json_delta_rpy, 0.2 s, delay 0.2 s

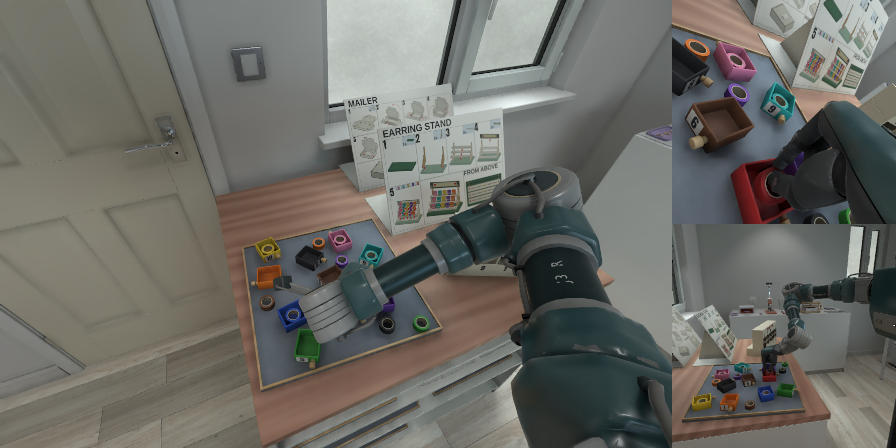R 465 -218 873, 16 -18 -97, 65 -72 24, 0, tips 15 38 124, 17 53 126, 7 45 63, -10 42 56, -22 42 51. Base. Head -23 42. Camera 130 -36 1430, 68 -28 -67, -39 -92 0

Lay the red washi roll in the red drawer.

{"arm": {"position": {"x": -0.4, "y": -0.1, "z": -2.2}, "thumb": {"thumb_x": -0.1, "thumb_y": -3.2, "thumb_z": 0.7}, "index": {"index_x": -0.2, "index_y": 3.2, "index_z": 0.6}}}
